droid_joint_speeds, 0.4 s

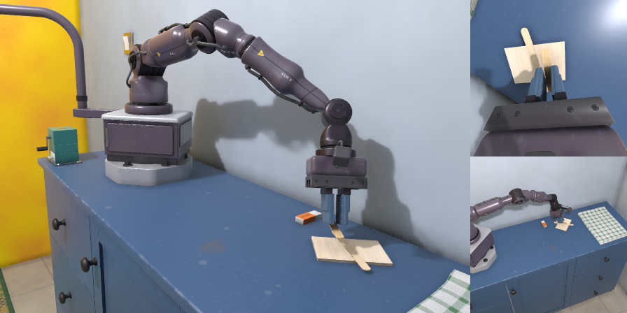R joints -41 74 31 57 -61 52 -98, 372 456 857, 35 2 -94, 9 -100 1, 12. Camera 962 331 1098, -97 -9 -23, -10 99 4

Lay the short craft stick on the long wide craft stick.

[-0.13, 0.33, 0.05, -0.51, 0.02, 0.03, -0.38, 1.00]
